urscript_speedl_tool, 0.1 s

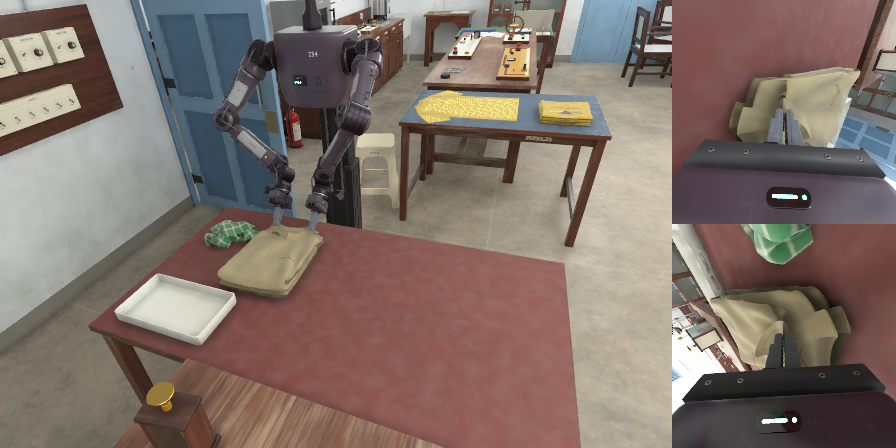R -300 864 1345, -18 67 -72, 37 72 58, 2. L -156 866 1297, -27 68 -68, -27 -73 -63, 3. Base. Camera 932, -4 55 83, 100 7 0

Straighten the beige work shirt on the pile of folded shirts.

speedl(in_tool([0.003, 0.018, -0.023, 0.12, -0.12, 0.10]), a=5) # right
rq_move(252) # right
speedl(in_tool([0.004, -0.011, -0.030, -0.05, 0.05, 0.05]), a=5) # left
rq_move(255) # left
set_base([0.000, 0.000, 0.00])
